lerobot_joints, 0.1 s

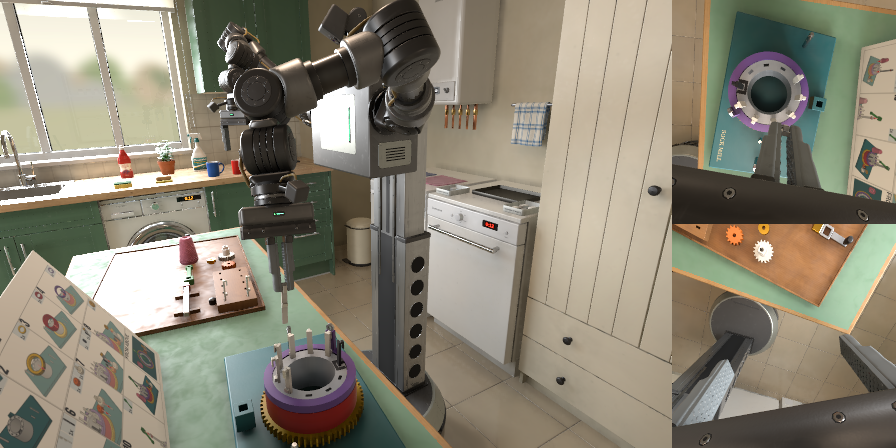R joints -38 146 61 137 -61 31 160, 372 -228 346, 0 0 -100, 50 -87 0, 110. L joints 119 48 -137 88 -72 2 24, 552 541 216, 10 31 -95, 98 -19 4, 8. Torso joints 845. Base. Camera 743 1053 482, -47 -83 -31, -86 50 -4
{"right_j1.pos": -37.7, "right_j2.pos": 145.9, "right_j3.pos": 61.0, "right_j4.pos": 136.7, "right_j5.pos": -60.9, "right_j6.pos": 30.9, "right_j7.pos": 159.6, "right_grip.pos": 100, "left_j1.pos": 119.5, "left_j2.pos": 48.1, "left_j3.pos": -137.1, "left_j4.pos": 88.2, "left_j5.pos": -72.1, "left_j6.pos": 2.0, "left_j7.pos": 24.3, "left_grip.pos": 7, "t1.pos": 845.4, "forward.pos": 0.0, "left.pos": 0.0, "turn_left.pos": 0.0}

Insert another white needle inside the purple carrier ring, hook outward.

{"right_j1.pos": -37.7, "right_j2.pos": 145.9, "right_j3.pos": 61.0, "right_j4.pos": 136.8, "right_j5.pos": -61.0, "right_j6.pos": 30.9, "right_j7.pos": 159.6, "right_grip.pos": 100, "left_j1.pos": 113.7, "left_j2.pos": 54.7, "left_j3.pos": -132.3, "left_j4.pos": 82.1, "left_j5.pos": -69.2, "left_j6.pos": -5.9, "left_j7.pos": 2.8, "left_grip.pos": 0, "t1.pos": 845.2, "forward.pos": 0.0, "left.pos": 0.0, "turn_left.pos": 0.0}
